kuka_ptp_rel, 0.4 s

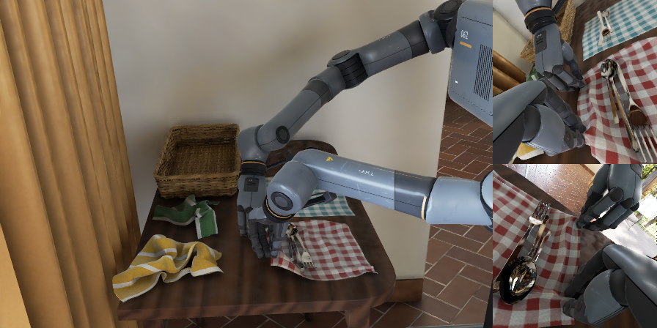R joints 61 27 -73 67 93 -44 -40, 615 25 17, 1 0 -100, 19 98 0, 1, tips 16 35 124, 24 53 125, 6 51 125, -13 53 121. L joints 30 44 -37 93 73 -60 -34, 589 161 53, 0 0 -100, -42 91 0, 0, tips 15 -40 124, 24 -52 126, 6 -48 125, -13 -48 121. Torso joints 659. Base. Camera 646 1064 648, -1 -92 -40, -100 3 -4

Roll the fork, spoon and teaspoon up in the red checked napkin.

R: PTP_REL {A1 0.18, A2 0.87, A3 0.02, A4 1.46, A5 -0.36, A6 -0.13, A7 0.97}
R: GRIP(0.4)
R: SET_thumb({thumb_x -0.7, thumb_y 4.6, thumb_z 0.9})
R: SET_index({index_x -0.2, index_y -3.0, index_z 0.2})
R: SET_middle({middle_x 0.0, middle_y -1.3, middle_z 0.2})
R: SET_ring({ring_x 0.3, ring_y -2.9, ring_z 0.1})
L: PTP_REL {A1 -0.13, A2 0.11, A3 0.02, A4 0.32, A5 -0.12, A6 0.02, A7 0.17}
SET_base({forward 0.0, left 0.0, turn_left 0.04})
